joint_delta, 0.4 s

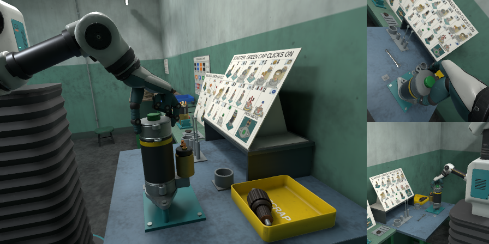R joints 18 51 94 65 -75 -20, 491 -455 226, 0 0 -100, 91 41 0, 70, tips 15 3 125, 24 88 125, 6 88 125, -10 42 56, -22 41 51. Torso joints 445. Base. Camera 461 -973 361, 18 95 -25, 98 -20 -7

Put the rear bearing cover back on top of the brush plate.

R500502501502499502508t500495500i500504500m500504500r500500500l500500500 B500500500
